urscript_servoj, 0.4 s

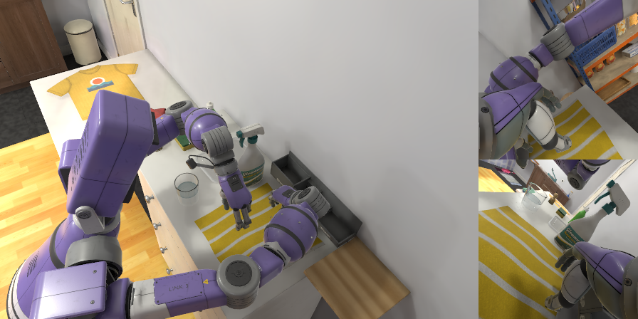R joints 116 6 -90 48 126 -71 -78, 584 82 1009, 12 9 -99, -36 93 4, 60, tips 15 9 125, 24 84 126, 6 85 125, -10 40 67. L joints 110 43 -61 121 94 -76 9, 412 25 1119, 1 -3 -100, -35 94 -3, 59, tips 15 -10 124, 24 -84 126, 6 -84 125, -10 -40 66. Torso joints 434. Base. Camera 295 -513 1955, 15 66 -74, 98 -20 2
servoj([2.0222, 0.1108, -1.5677, 0.8399, 2.1974, -1.2356, -1.3635]) # right
rq_move(96) # right
set_thumb([0.015, 0.009, 0.125]) # right
set_index([0.024, 0.084, 0.126]) # right
set_middle([0.006, 0.085, 0.125]) # right
set_ring([-0.010, 0.040, 0.067]) # right
servoj([1.9283, 0.7435, -1.0611, 2.1111, 1.6379, -1.3181, 0.1650]) # left
rq_move(97) # left
set_thumb([0.015, -0.010, 0.124]) # left
set_index([0.024, -0.084, 0.126]) # left
set_middle([0.006, -0.084, 0.125]) # left
set_ring([-0.010, -0.040, 0.066]) # left
set_torso([0.434])
set_base([0.000, 0.000, 0.0000])

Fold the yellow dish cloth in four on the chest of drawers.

servoj([2.0240, 0.0944, -1.5730, 0.8133, 2.1939, -1.2461, -1.3690]) # right
rq_move(95) # right
servoj([1.7543, 0.7467, -1.1968, 2.1985, 1.3872, -1.1894, 0.2080]) # left
set_ring([-0.010, -0.040, 0.065]) # left
set_base([0.000, 0.000, 0.0001])
